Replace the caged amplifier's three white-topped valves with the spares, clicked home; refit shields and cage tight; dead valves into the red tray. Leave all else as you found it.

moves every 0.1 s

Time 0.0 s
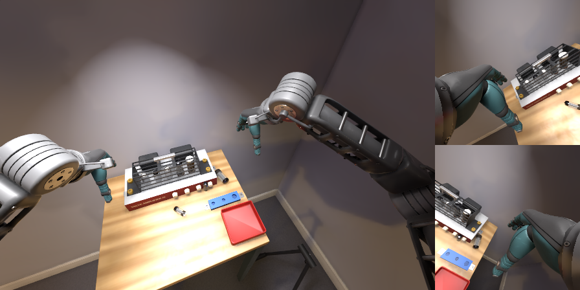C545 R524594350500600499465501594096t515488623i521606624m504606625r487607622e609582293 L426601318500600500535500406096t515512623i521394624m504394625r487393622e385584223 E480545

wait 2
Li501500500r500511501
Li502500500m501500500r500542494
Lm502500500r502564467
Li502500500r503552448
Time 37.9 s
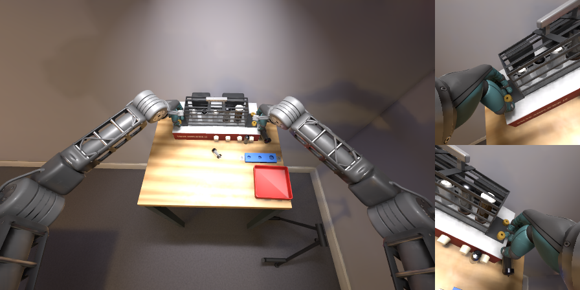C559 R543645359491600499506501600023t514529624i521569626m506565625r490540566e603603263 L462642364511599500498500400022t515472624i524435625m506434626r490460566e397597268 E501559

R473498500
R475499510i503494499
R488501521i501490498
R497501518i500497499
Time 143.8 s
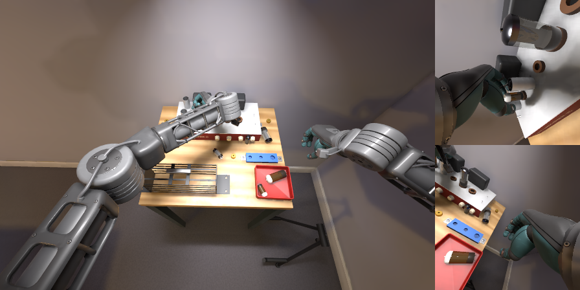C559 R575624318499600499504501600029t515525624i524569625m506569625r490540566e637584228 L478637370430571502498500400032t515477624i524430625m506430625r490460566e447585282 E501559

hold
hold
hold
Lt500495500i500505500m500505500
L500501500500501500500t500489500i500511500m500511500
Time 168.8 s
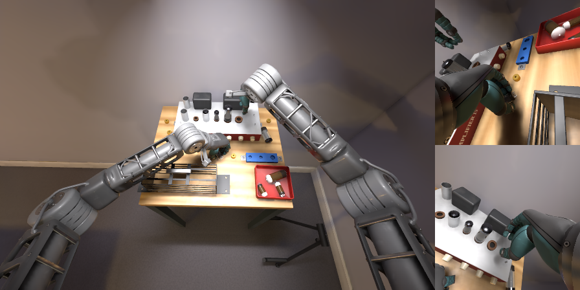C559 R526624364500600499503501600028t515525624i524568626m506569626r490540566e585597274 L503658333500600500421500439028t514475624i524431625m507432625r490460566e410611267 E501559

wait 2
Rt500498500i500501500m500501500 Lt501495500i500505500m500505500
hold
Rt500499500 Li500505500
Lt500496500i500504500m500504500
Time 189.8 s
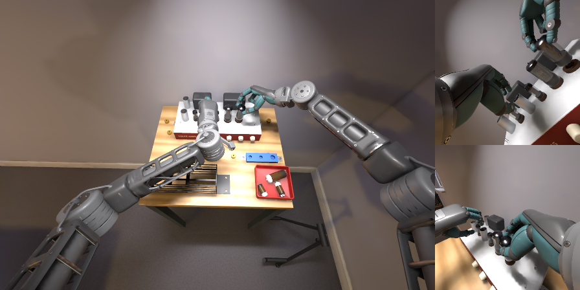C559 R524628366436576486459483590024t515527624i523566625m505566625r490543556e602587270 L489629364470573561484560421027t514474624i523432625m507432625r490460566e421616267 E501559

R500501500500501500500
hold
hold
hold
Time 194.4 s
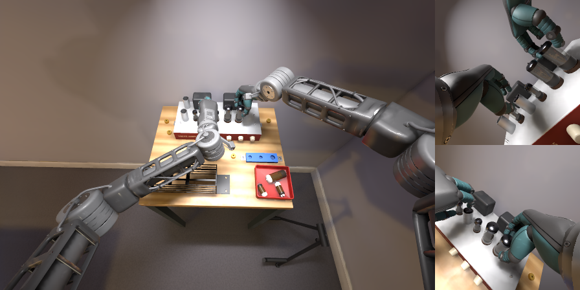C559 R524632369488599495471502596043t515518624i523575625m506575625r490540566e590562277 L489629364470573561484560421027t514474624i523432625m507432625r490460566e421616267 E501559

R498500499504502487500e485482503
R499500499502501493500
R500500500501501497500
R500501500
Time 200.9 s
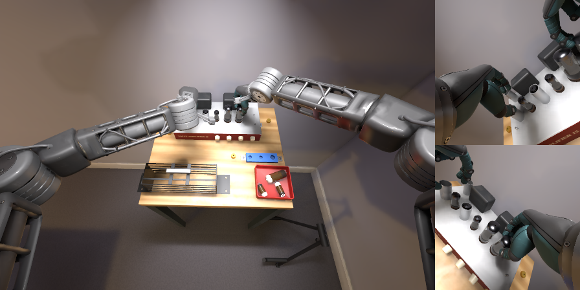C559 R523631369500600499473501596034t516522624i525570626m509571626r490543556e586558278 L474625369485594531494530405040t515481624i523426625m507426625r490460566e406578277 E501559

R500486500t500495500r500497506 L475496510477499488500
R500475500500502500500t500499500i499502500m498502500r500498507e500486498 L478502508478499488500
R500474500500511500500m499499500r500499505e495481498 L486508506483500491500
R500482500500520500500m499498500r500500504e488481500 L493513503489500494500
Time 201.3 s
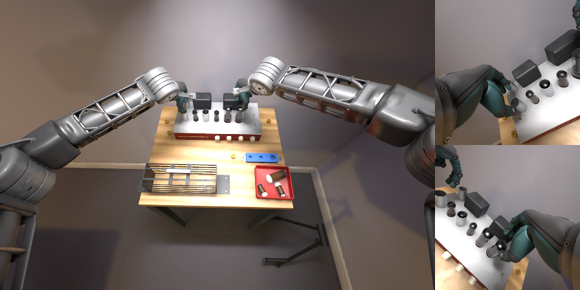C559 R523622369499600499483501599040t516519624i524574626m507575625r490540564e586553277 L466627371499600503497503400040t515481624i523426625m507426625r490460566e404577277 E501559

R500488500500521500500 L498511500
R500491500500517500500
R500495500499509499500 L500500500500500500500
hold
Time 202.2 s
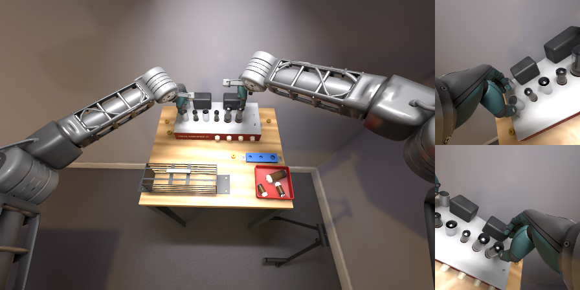C559 R523619369500600499503501600040t516520624i524574626m506574625r490540566e582549277 L466629371501600501497501400040t515481624i523426625m507426625r490460566e405578277 E501559

L501517499
L501519499499499500500
L500515500
L499509500500500500500
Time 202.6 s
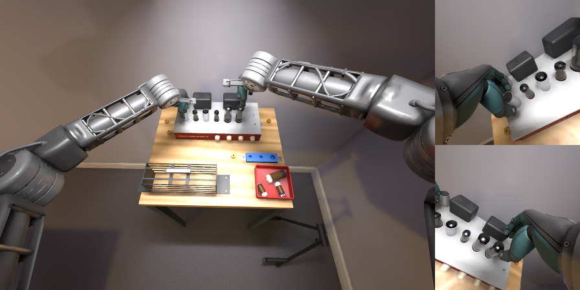C559 R523619369500600499503501600040t516520624i524574626m506574625r490540566e582549277 L467636371501600500498500400040t515481624i523426625m507426625r490460566e406581277 E501559

hold
hold
hold
L500500501t500494500i500505500m500505500
Lt500488500i500511500m500512500
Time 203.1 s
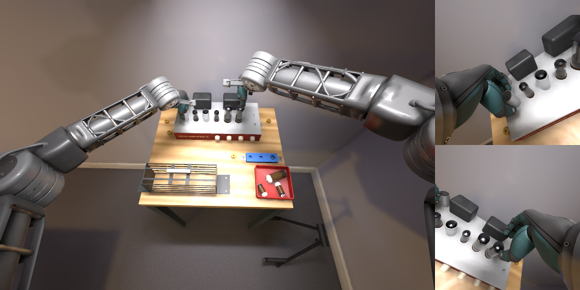C559 R523619369500600499503501600040t516520624i524574626m506574625r490540566e582549277 L466637371500600500498500400038t515480624i523427625m507427625r490460566e405581277 E501559

Li500511500
Lt500498500i501500500m500501500
Lt500498499i500499500m500499499r500500497
Lt500495499i500501500m500502499
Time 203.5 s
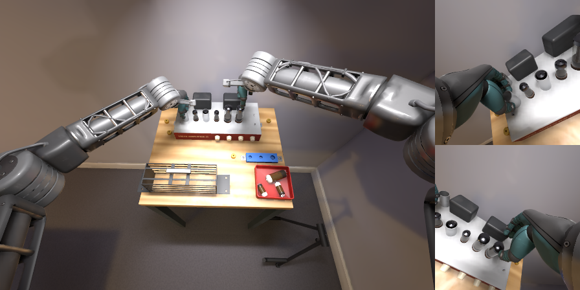C559 R523619369500600499503501600040t516520624i524574626m506574625r490540566e582549277 L466636371501600500498500400025t515473624i524432625m507433625r490460565e406581277 E501559

Lr500500497
R501499498 L500497500r500500497
R508494488 L501487500r500499498e499490501
R517489476 L503474500
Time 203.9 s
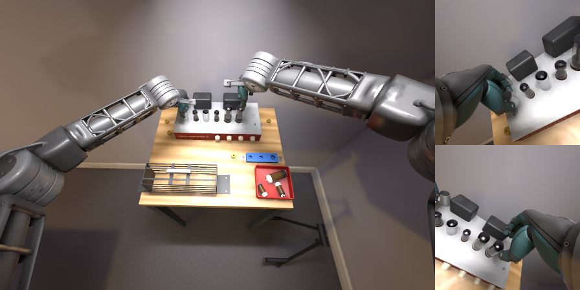C559 R524618367500600499503501600040t516520624i524574626m506574625r490540566e584547276 L466634371500600500498500400023t515472624i524434626m507434625r490459561e405580277 E501559

R525483466 L510462500
R528480462e540479475 L518457500
R525482466 L528459499
R518487474 L535465499
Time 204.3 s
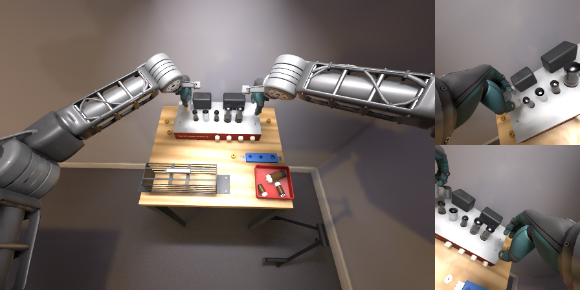C559 R534611354500600500503500600040t516520624i524574626m506574625r490540566e600539267 L471620371501600500498500400023t515472624i524434626m507434625r490459561e409573279 E501559

R510493485 L542475499
L546486499e535490510
L547502499
L542516499
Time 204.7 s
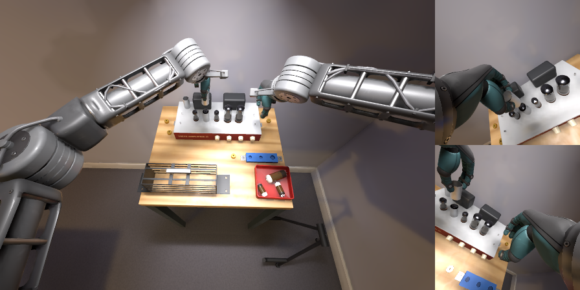C559 R538609349500600499503501600040t516520624i524574626m506574625r490540566e603538264 L492612370501600500498500400023t515472624i524434626m507434625r490459561e423569283 E501559

L529524499
L515523500
L504514501
L500506500
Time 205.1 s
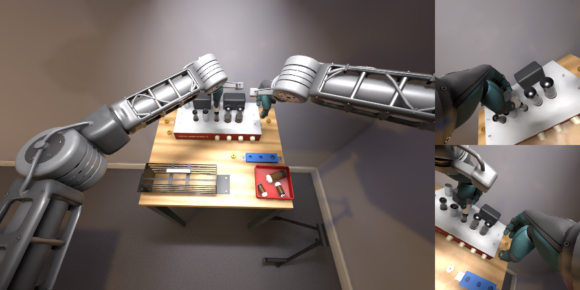C559 R538609349500600499503501600040t516520624i524574626m506574625r490540566e603538264 L500620370500600500498500400023t515472624i524434626m507434625r490459561e431573284 E501559

hold
hold
hold
L500503499501500499500
L499507499502500498500
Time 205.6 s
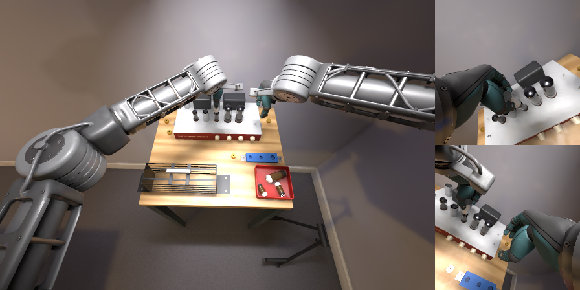C559 R538609349500600499503501600040t516520624i524574626m506574625r490540566e603538264 L500621370501600501498501400023t515472624i524434626m507434625r490459561e430574284 E501559

L499514499
L500519499
L501522499e500507499
L500522500
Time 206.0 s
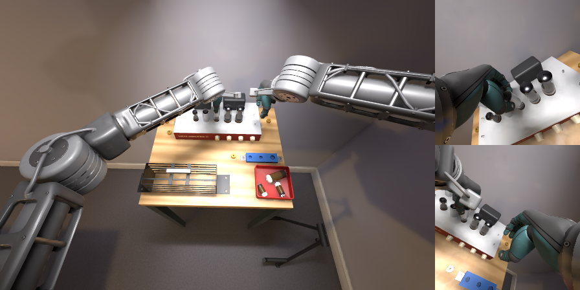C559 R538609349500600499503501600040t516520624i524574626m506574625r490540566e603538264 L500628369502600502498502400023t515472624i524434626m507434625r490459561e429577284 E501559

L500520501
L500518500
L500513500
L500508500
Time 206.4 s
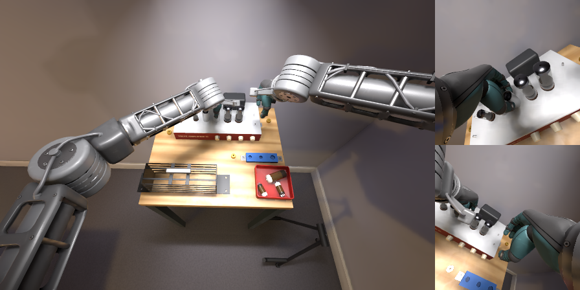C559 R538609349500600499503501600040t516520624i524574626m506574625r490540566e603538264 L500636369502600502498502400023t515472624i524434626m507434625r490459561e429580283 E501559

L500504500
L500502500
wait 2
Lt500497499
Lt500499500i500501500m500501500
Lt500501500i500499500m500499500
Lt500503500i500496500m500496500
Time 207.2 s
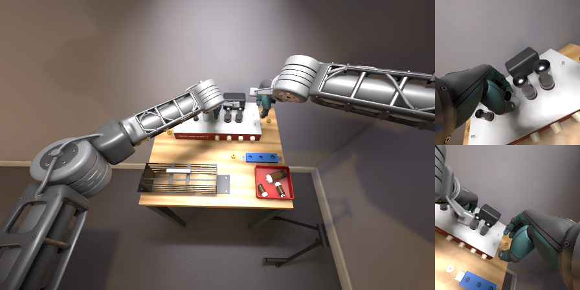C559 R538609349500600499503501600040t516520624i524574626m506574625r490540566e603538264 L500637370502600502498502400024t515473624i524434626m507434625r490459561e430581283 E501559

Lt500505500i500494500m500494500
Lt500507500i500492500m500493500r500501502
Li500495500r500501503
Lr500501504
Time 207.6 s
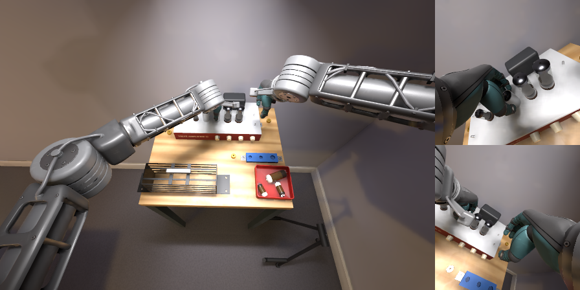C559 R538609349500600499503501600040t516520624i524574626m506574625r490540566e603538264 L500637370502600502498502400036t515478624i524427626m507427625r490459562e430581283 E501559

hold
Lr500500502
L500498500
L500487500
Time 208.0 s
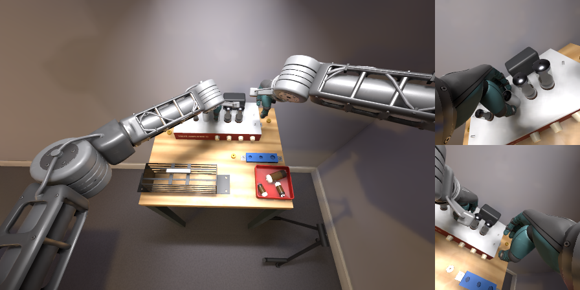C559 R538609349500600499503501600040t516520624i524574626m506574625r490540566e603538264 L500637370502600502498502400039t515480624i524425626m507426625r490460566e430581283 E501559

L498475501
L489467507
L478467513e491483501
L467474519e488485500
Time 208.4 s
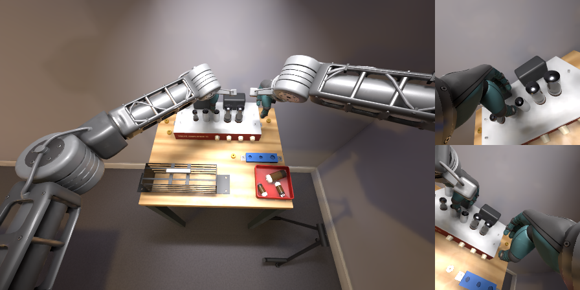C559 R538609349500600499503501600040t516520624i524574626m506574625r490540566e603538264 L496625372502600502498502400040t515480624i524425626m507426625r490460566e427576283 E501559

L461484523499500501500
L458494524
L458498525
L458507524
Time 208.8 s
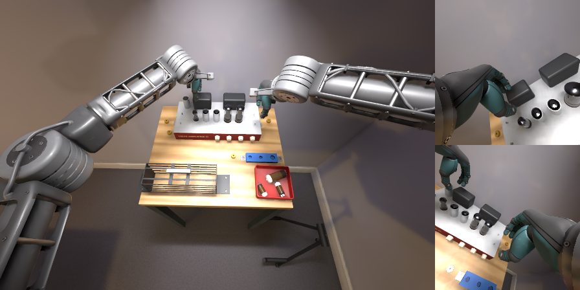C559 R538609349500600499503501600040t516520624i524574626m506574625r490540566e603539264 L478620382501600501498501400040t515480624i524425626m507426625r490460566e423574283 E501559

L463515522500500501500
L475521515
L488521507
L497514502500500500500
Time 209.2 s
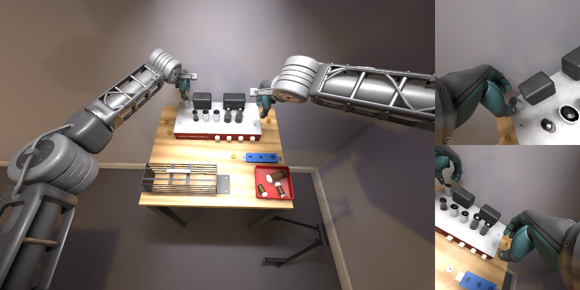C559 R538609349500600499503501600040t516520624i524574626m506574625r490540566e603539264 L467628389501600501498501400040t515480624i524425626m507426625r490460566e424577283 E501559

hold
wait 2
L499500500
hold
L500501500
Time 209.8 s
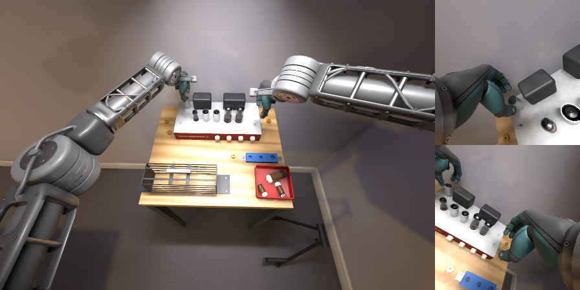C559 R538609349500600499503501600040t516520624i524574626m506574625r490540566e603539264 L467629389501600501498501400040t515480624i524425626m507426625r490460566e425578283 E501559

L499508500
L499516500
L499518500
L500515500
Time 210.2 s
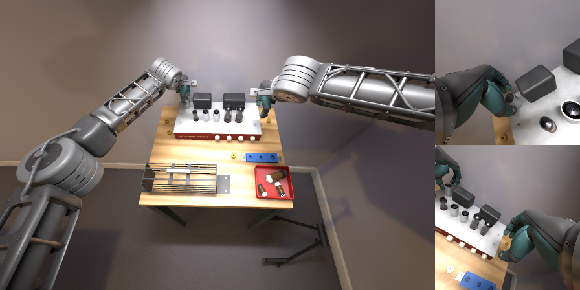C559 R538609349500600499503501600040t516520624i524574626m506574625r490540566e603539264 L467633389501600500498500400040t515480624i524425626m507426625r490460566e425581283 E501559

L500508500
hold
L500500500
hold
Lt500494500i500507500m499506500
Lt500499500i500502500m499501500
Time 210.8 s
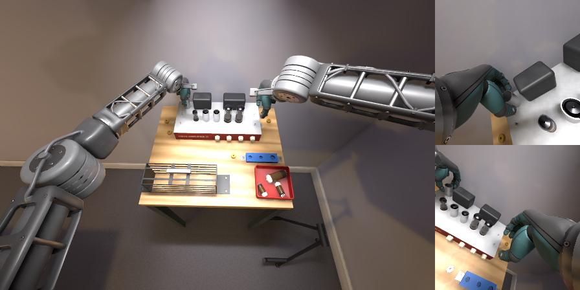C559 R538609349500600499503501600040t516520624i524574626m506574625r490540566e603539264 L466637389501600501498501400039t515480624i524426626m507426625r490460566e425582282 E501559

Lt500496499i500503499m500502499r500500498
Lt500496500i500507500m500505500r500500501
Lt500491500i500506500m500505500r500500501
Lt500498500m500504500r500500501
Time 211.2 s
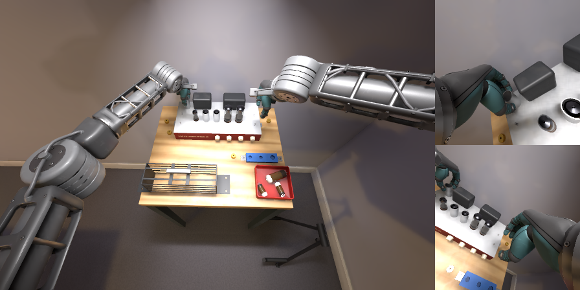C559 R538609349500600499503501600040t516520624i524574626m506574625r490540566e603539264 L466637389501600501498501400026t515474624i524434626m506432625r490460566e425582282 E501559

Lt500502500m500505500
Lt500499499i499503499m500501499
L500498500t500496499i499504499m500501499r500500497e500494502
L500487500e497490501
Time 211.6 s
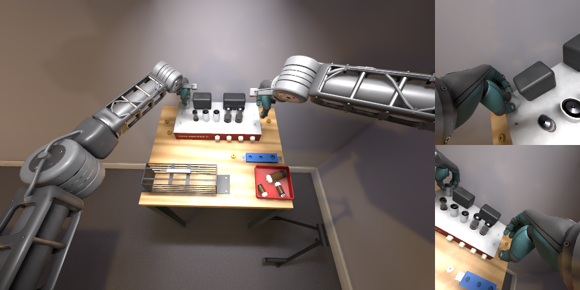C559 R538609349500600499503501600040t516520624i524574626m506574625r490540566e603538264 L467636389501600500498500400024t515474624i524435625m506434625r490460566e425581283 E501559

L501473499r500500497
L503462494r500500497
L507456489r500499498
L512458481r500499498
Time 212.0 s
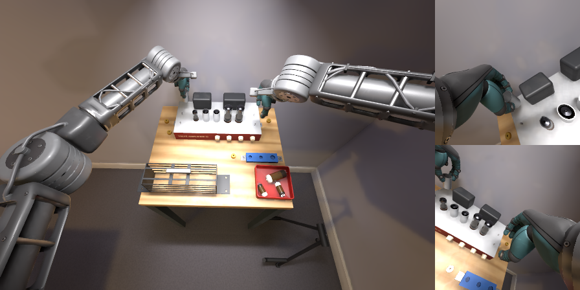C559 R538609349500600499503501600040t516520624i524574626m506574625r490540566e603538264 L468622386501600501498501400023t515473624i524435625m506434624r490459561e421574282 E501559

L516466473
L519486466
L520505465e483500495
L515518475e489504496
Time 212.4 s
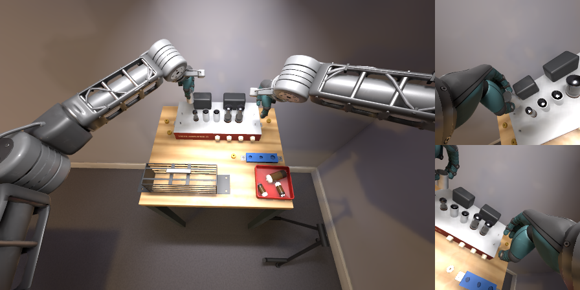C559 R538609349500600499503501600040t516520624i524574626m506574625r490540566e603538264 L475615373501600501498501400023t515473624i524435625m506434624r490459561e413572281 E501559

L508520487e495505498
R500500500 L502515496e500506500
L501506499
hold
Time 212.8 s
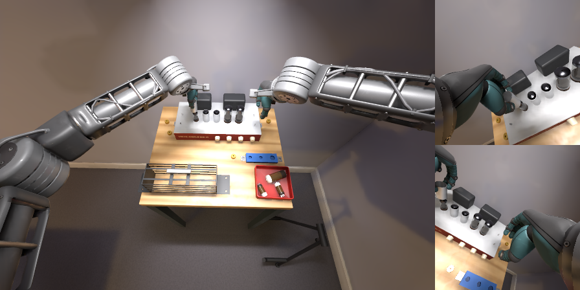C559 R538610349500600499503501600040t516520624i524574626m506574625r490540566e603539265 L477622370501600501498501400023t515473624i524435625m506434624r490459561e412574280 E501559

hold
hold
hold
L501502500
L501507500501500499500
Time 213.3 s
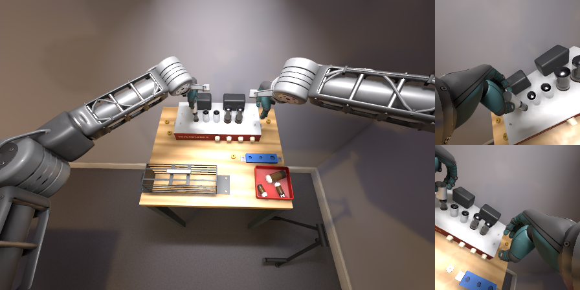C559 R538610349500600499503501600040t516520624i524574626m506574625r490540566e603539265 L478622370501600501498501400023t515473624i524435625m506434624r490459561e412575280 E501559

L501514500
L500519500501500500500
L500521500t502497500m500501500
L500522500
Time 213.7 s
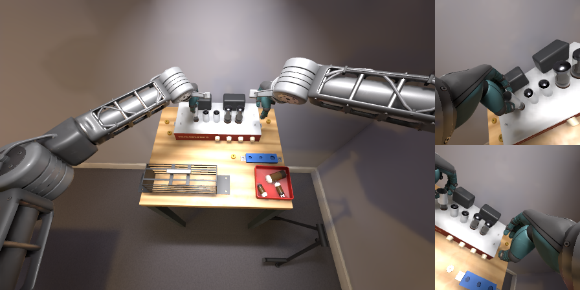C559 R538610349500600499503501600040t516520624i524574626m506574625r490540566e603539265 L478629370501600502498502400023t515473624i524435625m506434624r490459561e412578280 E501559

L500521500
L500518500
L500514500
L499509500
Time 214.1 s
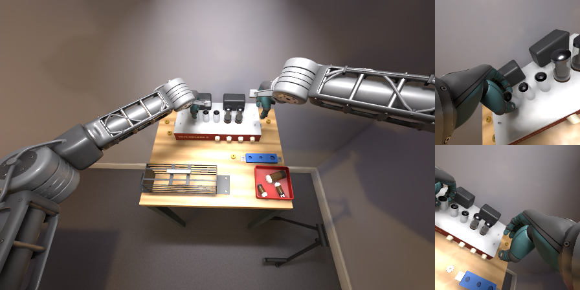C559 R538610349500600499503501600040t516520624i524574626m506574625r490540566e603539265 L478636370501600502497502400023t516474624i524435625m506435625r490459561e412582279 E501559

hold
hold
L500501500t500496500
hold
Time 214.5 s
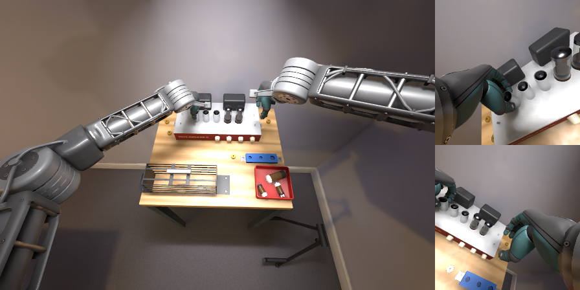C559 R538610349500600499503501600040t516520624i524574626m506574625r490540566e603539265 L478638370501600502498502400023t516473624i524435625m506435625r490459561e412582279 E501559

hold
hold
Lt500498500i500501500
Lt500500499i500501500
Lt500502500i500498500m500498500
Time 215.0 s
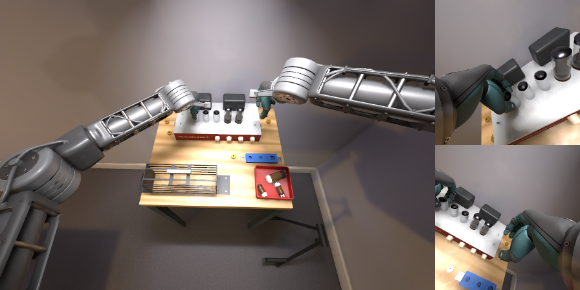C559 R538610349500600499503501600040t516520624i524574626m506574625r490540566e603539265 L478638370501600502498502400023t516473625i524435626m506435625r490459561e413582279 E501559

Lt500504500i500496500m500495500
Lt500508500i500490500m500491500r500500501
Lt500506500i500492500r500501503
Li500495500m500496501r500501504
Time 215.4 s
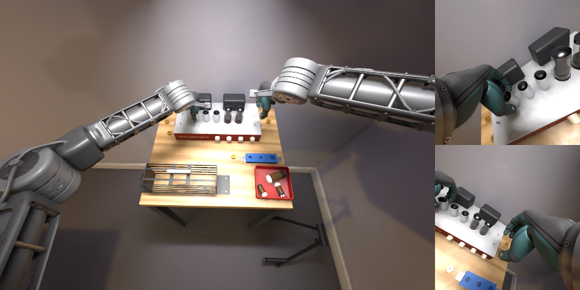C559 R538610349500600499503501600040t516520624i524574626m506574625r490540566e603539265 L478638370501600502498502400038t515480625i524427626m506427625r490459562e413582279 E501559

Lr500501504
L500493500
L500483500m500499500e497489501
L500475500
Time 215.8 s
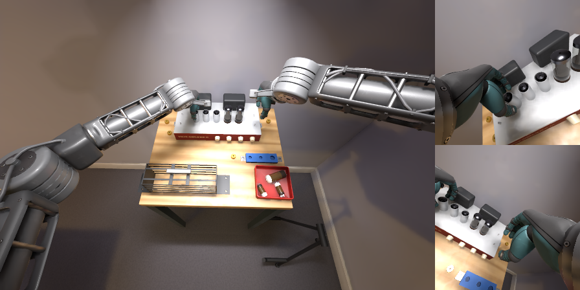C559 R538610349500600499503501600040t516520624i524574626m506574625r490540566e603539264 L478634370501600502498502400040t515481625i524426626m506426625r490460565e412580279 E501559

L500473501
L501480500
L501491500
hold
